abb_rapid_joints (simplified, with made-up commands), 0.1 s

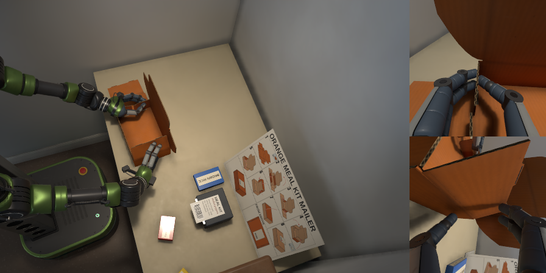R joints 13 -9 79 38 -54 -78, 505 -143 881, 68 69 -23, 13 18 97, 74, tips 0 -46 146, 12 45 147, -12 45 146. L joints -9 -6 60 115 -35 -27, 536 106 836, 93 -1 -36, -2 -100 -1, 0, tips 0 6 144, 12 -7 146, -12 -7 146. Torso joints 786. Base. Camera 385 -585 2106, 24 33 -91, 91 -41 10
T_ROB_R: MoveAbsJ [12.8,-8.8,79.0,38.1,-54.1,-77.8], v10, fine, tool0;
T_ROB_R: g_MoveTo 74.0;
T_ROB_R: Set_thumb [0.0,-46.3,145.6];
T_ROB_R: Set_index [11.5,45.0,147.1];
T_ROB_R: Set_middle [-11.5,44.5,146.2];
T_ROB_L: MoveAbsJ [-9.5,-6.0,59.7,114.9,-35.4,-26.9], v10, fine, tool0;
T_ROB_L: g_MoveTo 0.0;
T_ROB_L: Set_thumb [0.0,6.1,143.6];
T_ROB_L: Set_index [11.5,-7.4,145.9];
T_ROB_L: Set_middle [-11.5,-7.4,146.3];
Set_torso [785.6];
Set_base [0.0,0.0,0.0];

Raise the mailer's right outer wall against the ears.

T_ROB_R: MoveAbsJ [10.0,-10.9,83.7,29.8,-53.6,-73.3], v400, fine, tool0;
T_ROB_R: g_MoveTo 73.6;
T_ROB_R: Set_thumb [0.0,-46.6,145.3];
T_ROB_R: Set_index [11.5,45.4,147.2];
T_ROB_R: Set_middle [-11.5,44.0,147.2];
T_ROB_L: MoveAbsJ [-9.5,-5.2,56.6,119.4,-37.1,-32.8], v200, fine, tool0;
T_ROB_L: Set_thumb [0.0,-21.0,125.3];
T_ROB_L: Set_index [11.5,16.5,132.9];
T_ROB_L: Set_middle [-11.5,17.5,132.5];
